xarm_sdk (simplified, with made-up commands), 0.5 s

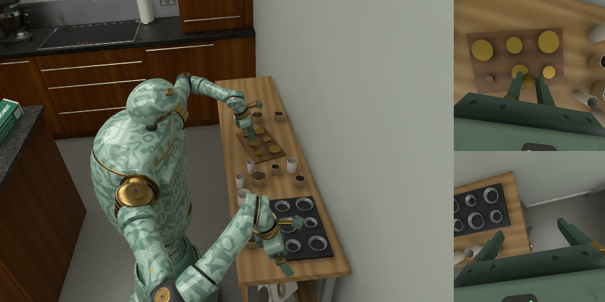R 502 -296 184, 38 7 -92, 18 -98 0, 110. L 381 417 80, 34 5 -94, 12 -99 0, 28. Base. Camera 453 -898 1028, -12 78 -62, 99 10 -6
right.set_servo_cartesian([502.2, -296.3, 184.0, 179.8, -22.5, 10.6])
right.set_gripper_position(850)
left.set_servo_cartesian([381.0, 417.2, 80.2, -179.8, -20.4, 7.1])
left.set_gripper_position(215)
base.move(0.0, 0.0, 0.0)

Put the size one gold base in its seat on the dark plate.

right.set_servo_cartesian([502.3, -296.7, 183.8, 179.9, -22.5, 10.5])
left.set_servo_cartesian([435.1, 307.4, 80.0, -179.8, -20.2, 3.0])
left.set_gripper_position(0)
